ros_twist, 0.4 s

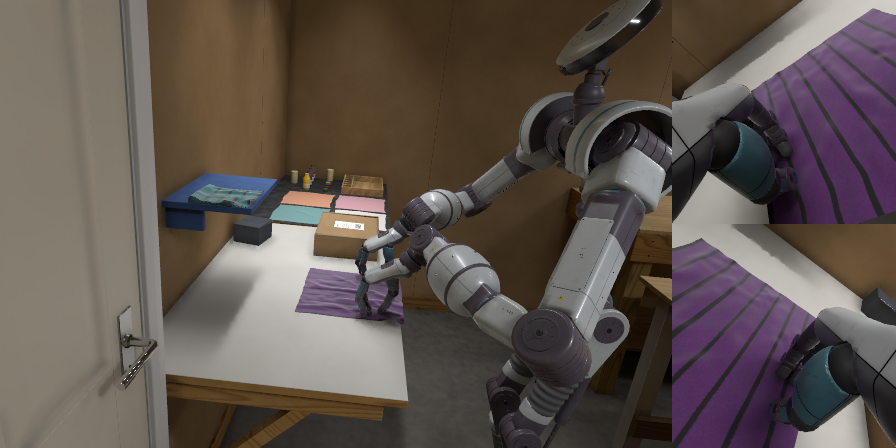R 532 -154 861, 3 0 -100, 100 -1 3, 26, tips 21 35 153, 30 81 155, 6 82 155. L 526 73 860, 3 0 -100, -100 0 -3, 15, tips 22 -43 152, 30 -80 154, 6 -78 154. Base. Camera 600 1290 1509, 5 -95 -32, -99 -7 7

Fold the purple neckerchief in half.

right_twist: {linear: {x: -0.053, y: 0.001, z: 0.000}, angular: {x: 0.00, y: 0.00, z: 0.00}}
right_gripper: {position: 0.032}
right_thumb: {thumb_x: 0.000, thumb_y: 0.000, thumb_z: 0.000}
right_index: {index_x: 0.000, index_y: 0.000, index_z: 0.000}
right_middle: {middle_x: 0.000, middle_y: 0.000, middle_z: 0.000}
left_twist: {linear: {x: -0.044, y: 0.003, z: 0.000}, angular: {x: 0.00, y: 0.00, z: 0.00}}
left_gripper: {position: 0.021}
left_thumb: {thumb_x: 0.000, thumb_y: 0.000, thumb_z: 0.000}
left_index: {index_x: 0.000, index_y: 0.000, index_z: 0.000}
left_middle: {middle_x: 0.000, middle_y: 0.002, middle_z: 0.000}
cmd_vel: {linear: {x: 0.000, y: 0.000}, angular: {z: 0.000}}
